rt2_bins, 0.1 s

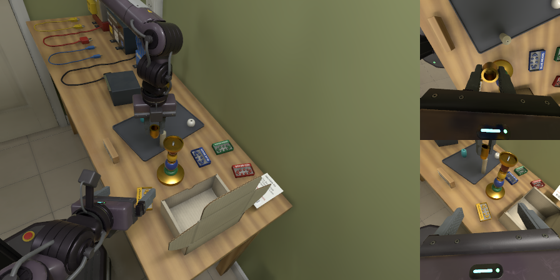R 402 -62 172, 42 70 -58, 91 -32 26, 103. L 480 157 146, 0 0 -100, 100 2 0, 29. Base. Camera 434 -367 713, 27 61 -74, 96 -22 17

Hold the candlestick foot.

0 135 140 121 130 132 116 16 132 124 137 128 128 164 202 128 128 128
